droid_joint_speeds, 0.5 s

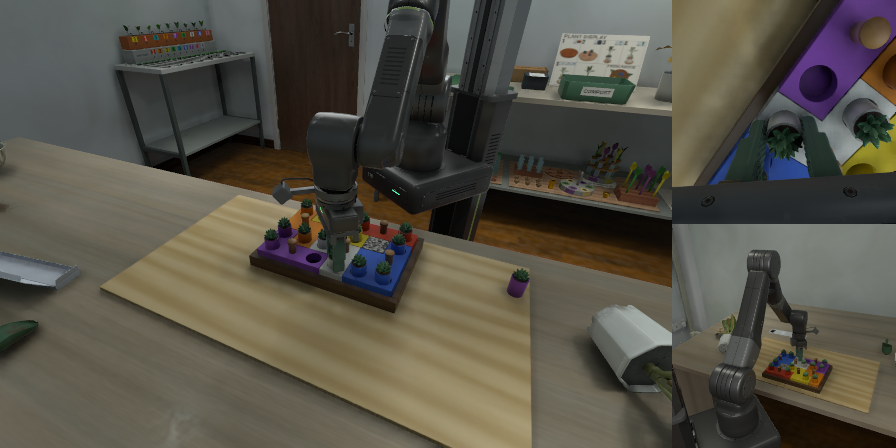R joints -41 47 88 0 45 54, 479 277 61, 0 0 -100, -23 -97 0, 30. Torso joints 416. Base. Camera 715 707 454, -40 -74 -54, -88 48 0

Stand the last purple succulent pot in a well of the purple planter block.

[0.00, -0.08, 0.00, 0.00, 0.08, 0.00, 0.63, 0.000, 0.000, 0.000, 0.000]
